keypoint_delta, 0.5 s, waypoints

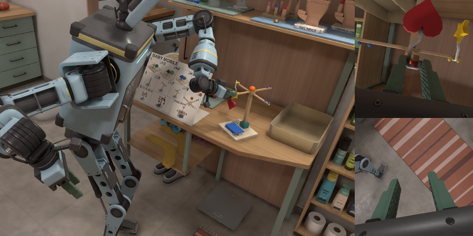R -222 614 601, 43 89 18, 40 -1 -92, 42. L 320 654 1322, 83 35 43, -46 -1 89, 23. Base. Camera 900, 4 53 85, 100 -8 0

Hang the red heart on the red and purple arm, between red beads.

R501500500500499500500499500 L500508500494500512506500488 B500500500
